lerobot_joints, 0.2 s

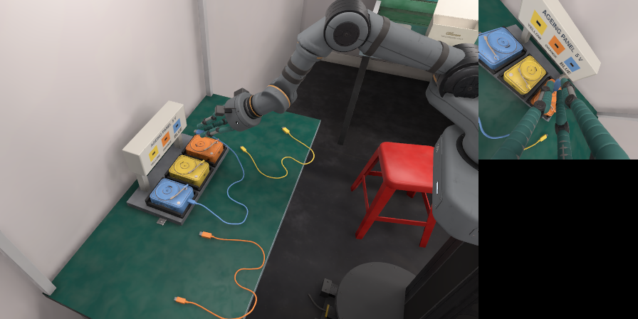R joints 48 -60 65 91 24 -33 90, 789 -20 183, 78 4 -62, 62 3 78, 19. Torso joints 857. Camera 373 676 880, 27 -64 -72, -92 -39 -1
{"j1.pos": 47.7, "j2.pos": -59.9, "j3.pos": 64.7, "j4.pos": 91.4, "j5.pos": 24.0, "j6.pos": -32.6, "j7.pos": 90.5, "grip.pos": 15, "t1.pos": 857.0}

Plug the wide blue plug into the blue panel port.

{"j1.pos": 41.9, "j2.pos": -53.0, "j3.pos": 67.5, "j4.pos": 84.2, "j5.pos": 27.0, "j6.pos": -28.5, "j7.pos": 85.3, "grip.pos": 0, "t1.pos": 856.9}
